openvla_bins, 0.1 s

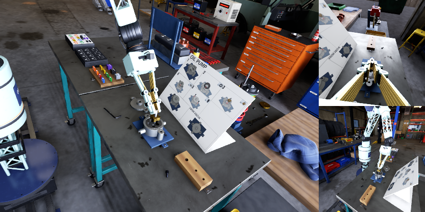R -21 9 819, 29 96 1, -81 25 -53, 11. Base. Camera 631, 16 -78 -61

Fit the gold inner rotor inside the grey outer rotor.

128 131 131 128 128 128 1 128 128 128
